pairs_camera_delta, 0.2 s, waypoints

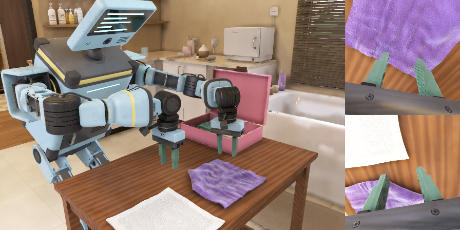R -11 160 977, 3 96 29, -69 -19 70, 46. L 202 135 1076, 5 95 30, -85 -11 51, 44. Base. Camera 1287, -3 -95 -31

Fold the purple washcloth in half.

R: position x=+26 y=+1 z=+0 rotation rx=+0.5 ry=-0.1 rz=+0.3 | L: position x=+16 y=-5 z=+14 rotation rx=+0.8 ry=+7.8 rz=+3.6 | base forward=+0 left=+0 turn_left=+0.0
